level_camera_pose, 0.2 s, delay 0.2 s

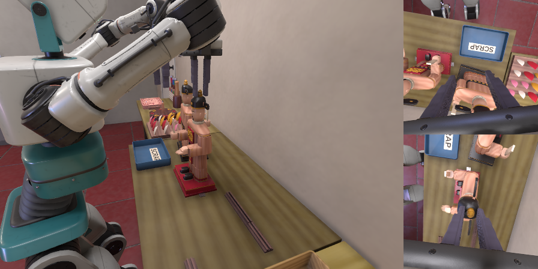R -2 162 713, 0 100 0, 94 0 34, 25. L -160 160 863, 0 100 0, -61 0 79, 62. Base. Camera 518, 1 41 91, 100 -1 0
R499540428500600500594500534025 L460540466500600500439500579062 B500500500

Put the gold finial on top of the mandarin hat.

R501534425500600500597500523025
